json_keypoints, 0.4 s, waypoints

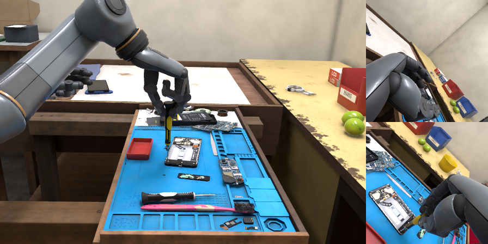R 696 -132 128, 7 -1 -100, 97 -21 7, 4, tips 17 35 123, 24 56 124, 6 54 124, -14 43 56. L 549 21 160, 89 -45 -2, -46 -89 -5, 43, tips 17 -17 124, 26 -76 125, 6 -76 125, -13 -40 67. Camera 451 -746 353, 39 85 -36, 91 -40 3
{"right": {"points": [687.7, -130.5, 247.6, 684.8, -129.7, 127.1, 707.8, -134.7, 128.8], "thumb": [16.8, 34.9, 123.1], "index": [24.3, 56.2, 124.5], "middle": [5.6, 53.8, 124.4], "ring": [-13.6, 43.4, 56.0]}, "left": {"points": [441.9, 76.0, 162.5, 534.4, -6.5, 158.2, 563.1, 49.4, 161.2], "thumb": [16.7, -16.9, 123.5], "index": [26.2, -76.4, 125.0], "middle": [5.6, -76.2, 124.8], "ring": [-13.1, -40.3, 66.7]}}

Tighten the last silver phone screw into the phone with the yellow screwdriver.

{"right": {"points": [688.4, -139.0, 248.0, 688.2, -140.2, 127.6, 702.8, -126.6, 129.1], "thumb": [17.6, 45.0, 120.2], "index": [24.3, 48.3, 121.7], "middle": [5.6, 48.8, 121.6], "ring": [-13.5, 43.5, 55.9]}, "left": {"points": [442.1, 76.7, 162.2, 534.8, -5.7, 157.9, 563.3, 50.3, 160.8], "thumb": [16.8, -17.0, 123.6], "index": [26.1, -76.5, 124.9], "middle": [5.6, -76.4, 124.8], "ring": [-13.2, -40.4, 66.3]}}
